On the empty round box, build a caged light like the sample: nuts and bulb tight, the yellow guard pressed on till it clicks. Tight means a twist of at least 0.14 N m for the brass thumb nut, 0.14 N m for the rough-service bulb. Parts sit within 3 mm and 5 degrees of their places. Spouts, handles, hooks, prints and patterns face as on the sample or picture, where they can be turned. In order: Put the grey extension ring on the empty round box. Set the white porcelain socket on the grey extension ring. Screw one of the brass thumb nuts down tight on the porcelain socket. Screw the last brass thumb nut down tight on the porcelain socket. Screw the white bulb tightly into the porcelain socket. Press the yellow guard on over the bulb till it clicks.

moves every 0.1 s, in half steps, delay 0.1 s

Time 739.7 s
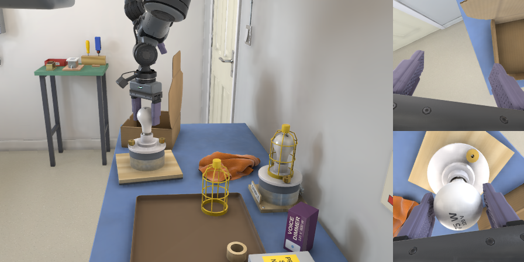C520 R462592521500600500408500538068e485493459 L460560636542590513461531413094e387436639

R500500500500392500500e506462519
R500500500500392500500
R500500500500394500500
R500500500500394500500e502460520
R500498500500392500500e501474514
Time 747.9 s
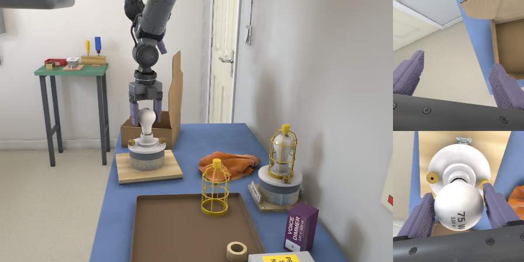C520 R462593521499600500570500571068e486483465 L460560636542590513461531413094e387436639

R500500500502432500500e500504498
R500500500500470500500
R500500500500490500500
hold
hold
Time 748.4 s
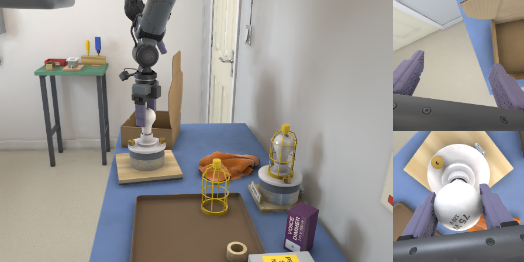C520 R462593521499600500534500594059e486483465 L460560636542590513461531413094e387436639

R500500500500500500497
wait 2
R500500500500544500500
R500500500500588500500
R500500500500602500500
R500500500498602500500
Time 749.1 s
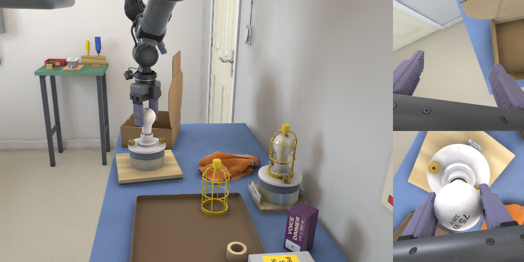C520 R462593521500600500570500572059e486488462 L460560636542590513461531413094e387436639

R500500500500602500500
R500500500500602500500
R500500500500602502500
R500500498500604502500e498512492
R498500498500602500500e500502500
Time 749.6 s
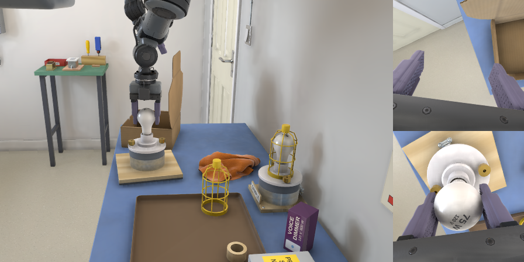C520 R462593521500600501598500481059e485496458 L460560636542590513461531413094e387436639

R498500498498602502500e500498502
R498500500500602502500e500496502
R498500500500602500500e500500500
R498500500500602502500e500500500
R498500500500602502500e500502498
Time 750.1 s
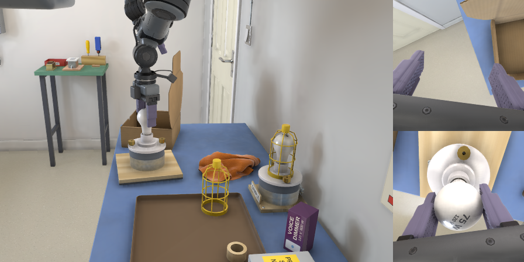C520 R462593521500600500539500408059e485496458 L460560636542590513461531413094e387436639

R498500500500602502500e500500500
R498500500500604502500e500502498
R498500500500604500500e500496502
R498500500500602500500e500502500
R498500500500602502500e500500500
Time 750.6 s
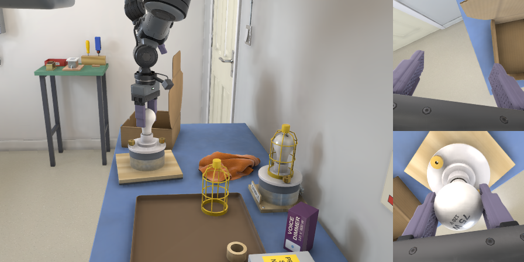C520 R462594521500600500444500417059e485496458 L460560636542590513461531413094e387436639

R498500500500602502500e500504498
R498500500500602500500e500500500
R498500500500602500500e500502498
R498500500500590502500e501494504
R498500500500576502500
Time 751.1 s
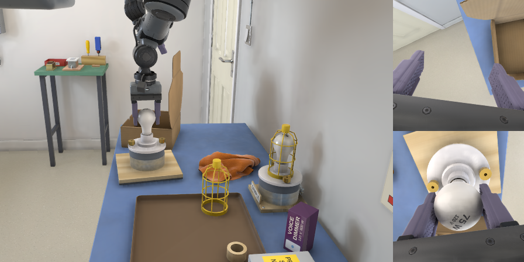C520 R462594521500600500400500499059e485496458 L460560636542590513461531413094e387436639

R498500500500566502500
R498500500500558502500e500502498
R498500500500546502500e504486507
R498500500500538502500
R498500500500532502500
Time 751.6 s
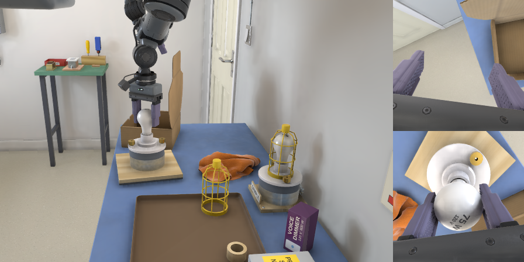C520 R462594521500600500414500551059e485496458 L460560636542590513461531413094e387436639

R500500500500528502500
R500500500500516502500
R500500500500506502508
hold
R498500500500504500500
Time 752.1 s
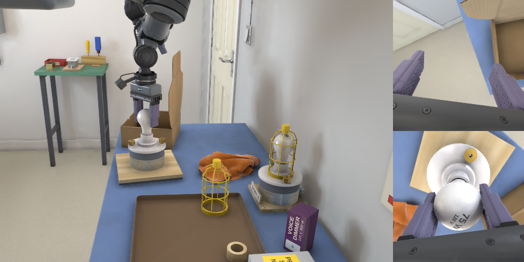C520 R462594521500600500423500563059e484497457 L460560636542590513461531413094e387436638

hold
hold
hold
R500500500500518500500
R500500500500530500500
R498500500500524500500
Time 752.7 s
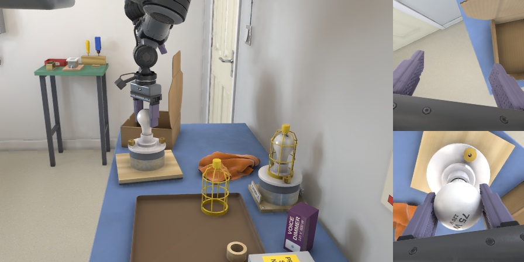C520 R462594521500600500428500570060e484498457 L460560636542590513461531413094e387436638

hold
hold
R498500500500518502500e500498500
R498500500500530502500
R500500500500524500500
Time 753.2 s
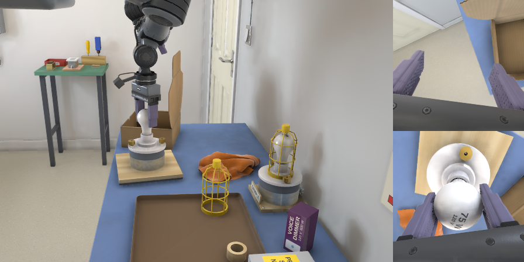C520 R462594521499600500439500579060e484499457 L460560636542590513461531413094e387436639

hold
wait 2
R500500500500502500510
R500500500500502500509
hold
hold
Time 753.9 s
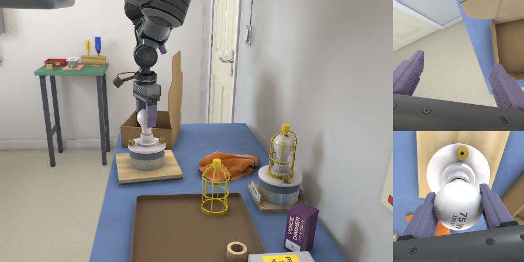C520 R462594521500600500444500583059e484499456 L460560636542590513461531413094e387436639

hold
hold
R500500500500478500500
R500500500500440500500
R500500500500432500489
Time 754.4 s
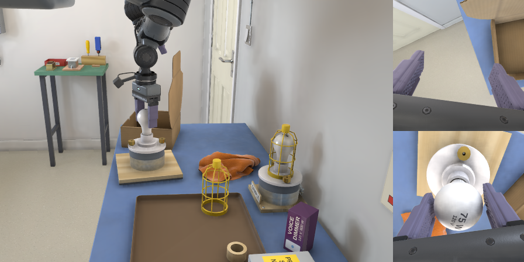C520 R462594521500600500428500569068e484498457 L460560636542590513461531413094e387436639

R500500500500458500500
R498500500500482500500
hold
hold
R498500500500516500500
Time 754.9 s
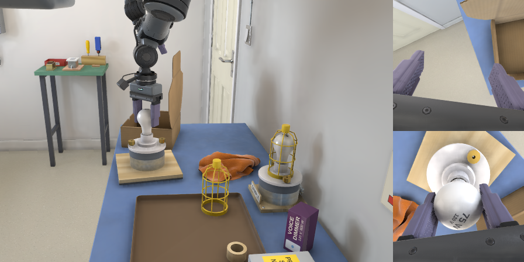C520 R462594521500600500416500554059e485496458 L460560636542590513461531413094e387436639

R498500500500528500500
R498500500500520500500
R498500500500508500500
R498500500500504500497
hold
hold
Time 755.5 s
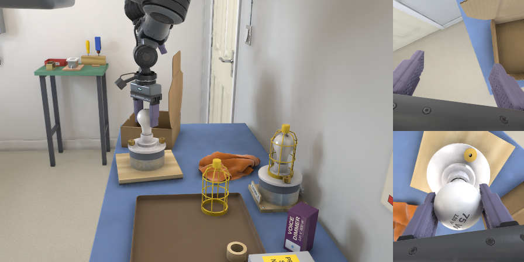C520 R462594521500600500423500564059e484498457 L460560636542590513461531413094e387436639

hold
hold
hold
R498500500500502500517
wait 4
R502500500
hold
hold
hold
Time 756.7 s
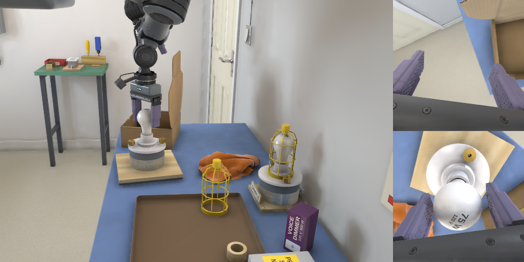C520 R462594521500600500424500565076e484498457 L460560636542590513461531413094e387436639

R500480500e508482498
R502456500e515454505
R509432494e522430499
R514418487500496502464e525408493
R527422472495472503500e522404487
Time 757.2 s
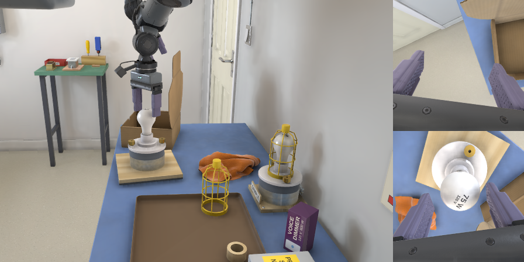C520 R463580520500600500423499564076e489483457 L460560636542590513461531413094e387436639

R542436458489448506500e515402485
R558460445487434507500e510412481
R570480434485426505500
R575500431484430503500
R579512430486434501500
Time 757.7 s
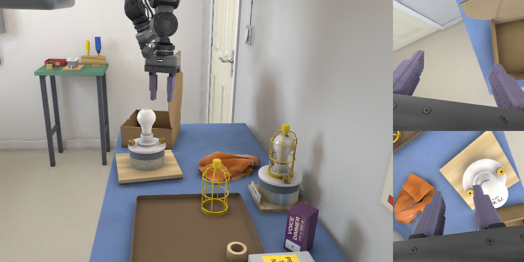C520 R480570504499599487400500509040e491463452 L460560636542590513461531413094e387436638

R581516428485436499500
R579516430487438497500
R579516430489438496500
R581518430489438494500e504502462
R582516432488436492500e505520448
